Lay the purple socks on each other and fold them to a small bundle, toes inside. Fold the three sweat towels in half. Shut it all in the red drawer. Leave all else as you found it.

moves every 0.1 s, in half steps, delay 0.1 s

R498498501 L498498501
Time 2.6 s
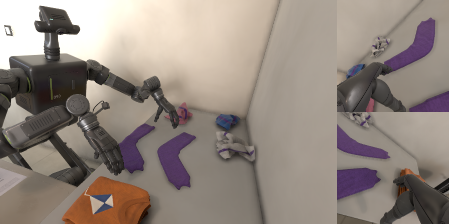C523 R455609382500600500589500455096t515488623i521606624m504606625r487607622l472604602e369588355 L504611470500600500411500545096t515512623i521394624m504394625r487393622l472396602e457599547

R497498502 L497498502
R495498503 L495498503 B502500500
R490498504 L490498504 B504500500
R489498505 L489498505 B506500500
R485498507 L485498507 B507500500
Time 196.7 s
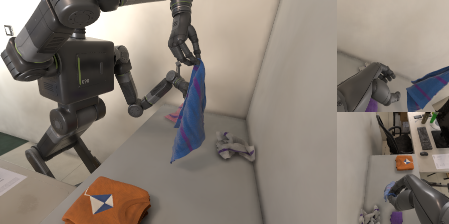C523 R523515397564576510444555438000t515543622i521557625m504556624r488552622l473554609e443486372 L533568456492531405400500509038t515480625i521426625m504426625r487426622l473424609e458610515

R496498499512516500500 L491502497502496500500e490502512
R495498497512516500500 L491500497500496500500
R497498496512514500500 L492500499500496500500
R497498496512514500500 L494500499t500499500r500501500
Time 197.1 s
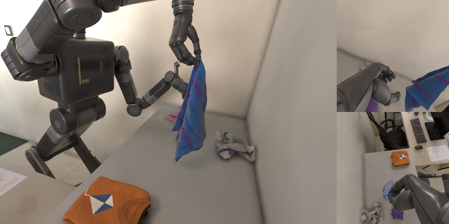C523 R523515397565575510438560449000t515543622i521557625m504556624r488552622l473554609e444487372 L532569456494531405400500506038t515480625i521427625m504427626r487426622l473425609e456610516

R498498498510514500500 L494500499500496500500
R498498500510512500500 L494500499
R498498500510512500500 L494500499500498500500
R496498499508510501500 L496500499500498500500
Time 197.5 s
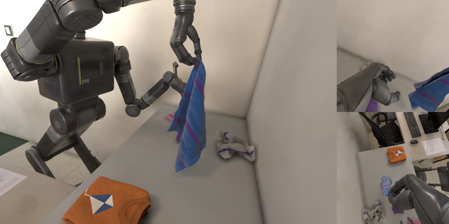C523 R524515397566575510434563460000t515543622i521557625m504556624r488552622l473554609e444488372 L531569456496531405400500504037t515479625i521427625m504427626r487427622l473425609e454611515

L495498497
R498498498502502500500
R498498498
hold
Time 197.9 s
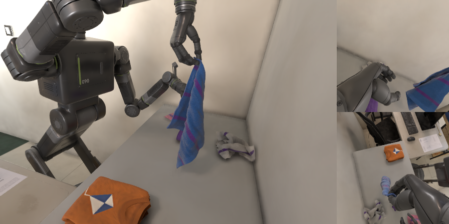C523 R524515397566575509432564464000t515543622i521557625m504556624r488552622l473554609e445488372 L531569456497531405400500503037t515479625i521427625m504427626r487427622l473425609e454611515

hold
hold
hold
hold
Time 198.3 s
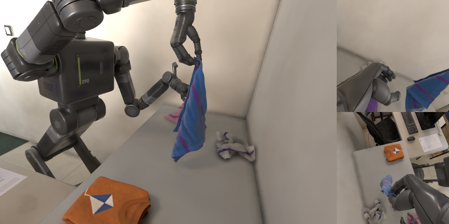C523 R524515397566575509432564464000t515543622i521557625m504556624r488552622l473554609e445488372 L531569456497531405400500503037t515479625i521427625m504427626r487427622l473425609e454611515

hold
hold
hold
hold
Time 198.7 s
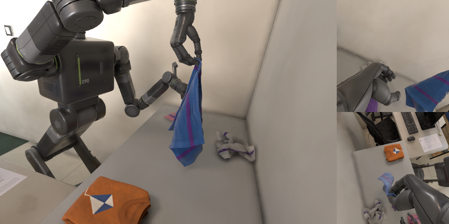C523 R524515397566575509432564464000t515543622i521557625m504556624r488552622l473554609e444488372 L531569456497531405400500503037t515479625i521427625m504427626r487427622l473425609e454611515

hold
hold
hold
hold
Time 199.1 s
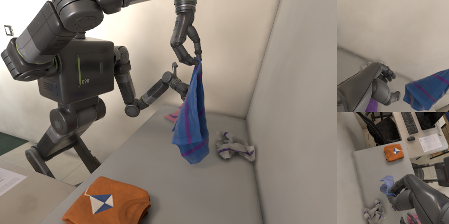C523 R524515397566575509432564464000t515543622i521557625m504556624r488552622l473554609e444488372 L531569456497531405400500503037t515479625i521427625m504427626r487427622l473425609e454611515

hold
hold
hold
hold
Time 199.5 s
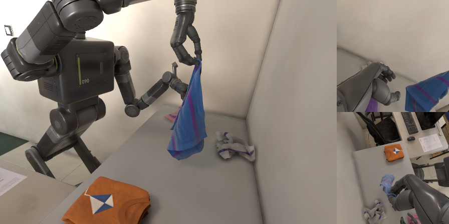C523 R524515397566575509432564464000t515543622i521557625m504556624r488552622l473554609e444488372 L531569456497531405400500503037t515479625i521427625m504427626r487427622l473425609e454611515

hold
hold
hold
hold
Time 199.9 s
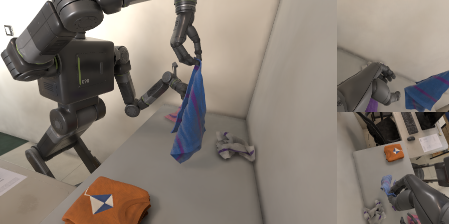C523 R524515397566575509432564464000t515543622i521557625m504556624r488552622l473554609e445488372 L531569456497531405400500503037t515479625i521427625m504427626r487427622l473425609e454611515

hold
hold
hold
hold
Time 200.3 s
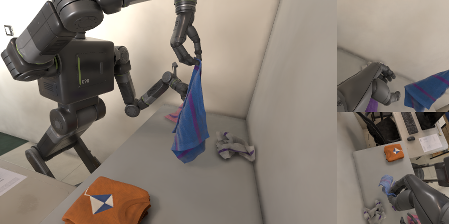C523 R524515397566575509432564464000t515543622i521557625m504556624r488552622l473554609e445488372 L531569456497531405400500503037t515479625i521427625m504427626r487427622l473425609e454611515

hold
hold
hold
hold
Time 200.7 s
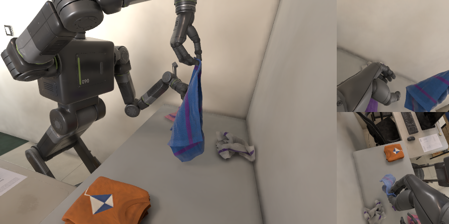C523 R524515397566575509432564464000t515543622i521557625m504556624r488552622l473554609e445488372 L531569456497531405400500503037t515479625i521427625m504427626r487427622l473425609e454611515

hold
hold
hold
hold
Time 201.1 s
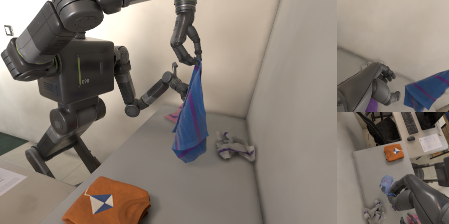C523 R524515397566575509432564464000t515543622i521557625m504556624r488552622l473554609e445488372 L531569456497531405400500503037t515479625i521427625m504427626r487427622l473425609e454611515

hold
hold
hold
hold
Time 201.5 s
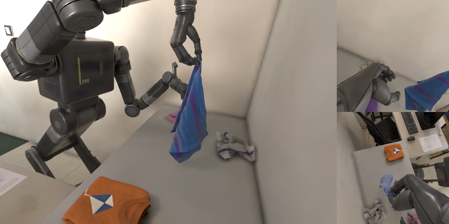C523 R524515397566575509432564464000t515543622i521557625m504556624r488552622l473554609e445488372 L531569456497531405400500503037t515479625i521427625m504427626r487427622l473425609e454611515

hold
hold
hold
hold
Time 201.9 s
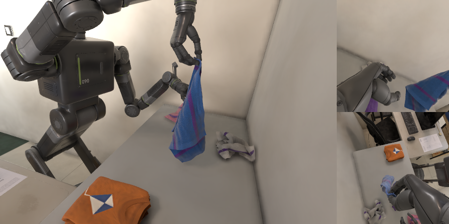C523 R524515397566575509432564464000t515543622i521557625m504556624r488552622l473554609e445488372 L531569456497531405400500503037t515479625i521427625m504427626r487427622l473425609e454611515

hold
hold
hold
hold
